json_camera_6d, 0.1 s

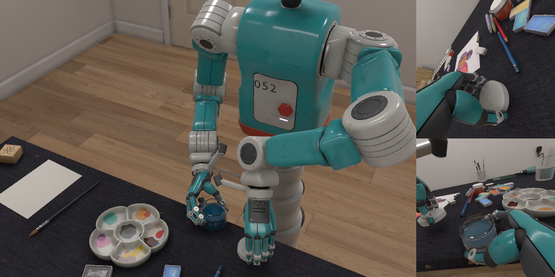R 10 146 860, 56 77 -31, -78 36 -51, 43, tips 10 5 82, 16 58 83, 4 58 82, -6 26 38, -14 26 34. L 74 186 771, 1 79 61, 5 -61 79, 45, tips 11 -4 83, 14 -59 83, 2 -59 83, -9 -54 81, -19 -56 72. Camera 661, -1 -79 -61
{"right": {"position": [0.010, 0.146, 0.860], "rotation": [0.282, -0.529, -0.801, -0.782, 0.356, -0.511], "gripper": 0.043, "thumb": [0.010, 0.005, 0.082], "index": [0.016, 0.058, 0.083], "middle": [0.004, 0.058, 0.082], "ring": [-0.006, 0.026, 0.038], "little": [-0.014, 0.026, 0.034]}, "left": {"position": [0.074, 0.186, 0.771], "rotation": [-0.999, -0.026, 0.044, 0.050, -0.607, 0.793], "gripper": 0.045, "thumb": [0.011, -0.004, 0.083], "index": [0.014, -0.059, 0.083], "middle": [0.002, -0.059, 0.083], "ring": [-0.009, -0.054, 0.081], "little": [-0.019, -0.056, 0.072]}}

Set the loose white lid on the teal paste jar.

{"right": {"position": [0.010, 0.146, 0.860], "rotation": [0.282, -0.529, -0.801, -0.782, 0.356, -0.511], "gripper": 0.029, "thumb": [0.011, 0.029, 0.078], "index": [0.015, 0.045, 0.082], "middle": [0.004, 0.046, 0.080], "ring": [-0.006, 0.027, 0.037], "little": [-0.014, 0.026, 0.034]}, "left": {"position": [0.062, 0.162, 0.774], "rotation": [-0.995, 0.063, -0.071, -0.095, -0.604, 0.791], "gripper": 0.030, "thumb": [0.011, -0.029, 0.079], "index": [0.014, -0.046, 0.082], "middle": [0.003, -0.051, 0.082], "ring": [-0.008, -0.051, 0.080], "little": [-0.019, -0.055, 0.072]}}
